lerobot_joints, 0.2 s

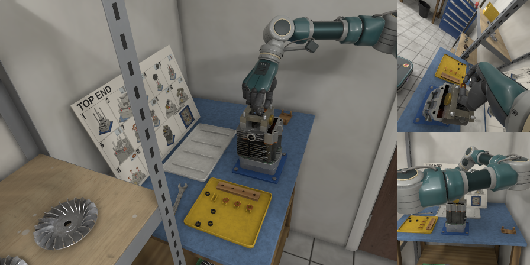R joints 109 71 -101 100 128 -71 -54, 480 -237 1025, 0 5 -100, 20 98 4, 5, tips 17 32 107, 18 60 108, 7 44 70, -10 40 63, -21 40 57. Torso joints 645. Base. Camera 308 440 1443, 41 -72 -57, -90 -43 -10
{"j1.pos": 108.9, "j2.pos": 71.2, "j3.pos": -101.1, "j4.pos": 99.8, "j5.pos": 128.4, "j6.pos": -71.2, "j7.pos": -53.8, "grip.pos": 5, "thumb_x.pos": 17.3, "thumb_y.pos": 31.9, "thumb_z.pos": 106.8, "index_x.pos": 18.1, "index_y.pos": 60.1, "index_z.pos": 107.6, "middle_x.pos": 6.8, "middle_y.pos": 43.9, "middle_z.pos": 70.1, "ring_x.pos": -9.5, "ring_y.pos": 40.3, "ring_z.pos": 63.0, "little_x.pos": -21.2, "little_y.pos": 40.0, "little_z.pos": 56.8, "t1.pos": 644.9, "forward.pos": 0.0, "left.pos": 0.0, "turn_left.pos": 0.0}

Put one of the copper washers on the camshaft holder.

{"j1.pos": 108.5, "j2.pos": 71.9, "j3.pos": -101.0, "j4.pos": 100.9, "j5.pos": 128.1, "j6.pos": -70.8, "j7.pos": -53.5, "grip.pos": 4, "thumb_x.pos": 17.2, "thumb_y.pos": 32.7, "thumb_z.pos": 106.3, "index_x.pos": 18.1, "index_y.pos": 58.2, "index_z.pos": 106.7, "middle_x.pos": 6.7, "middle_y.pos": 43.9, "middle_z.pos": 70.8, "ring_x.pos": -9.6, "ring_y.pos": 40.3, "ring_z.pos": 63.8, "little_x.pos": -21.0, "little_y.pos": 40.0, "little_z.pos": 56.7, "t1.pos": 644.9, "forward.pos": 0.0, "left.pos": 0.0, "turn_left.pos": 0.0}
